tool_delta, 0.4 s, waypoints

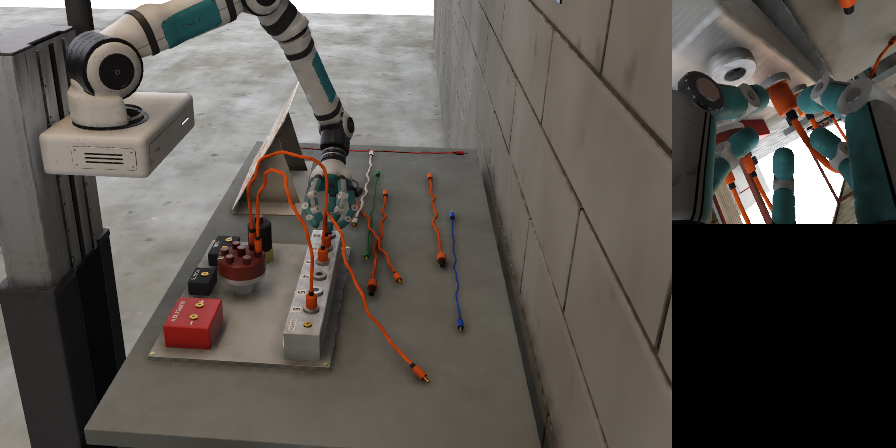R -15 718 1548, -8 64 -76, -7 -77 -64, 44, tips 0 -31 146, 28 -9 147, 17 24 146, -17 23 146, -28 -9 147. Base. Camera 832, 0 42 91, 100 0 0

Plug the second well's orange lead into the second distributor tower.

R500500475500500500499t500501500i499500500m500501500r500500500l500500500 B500500500
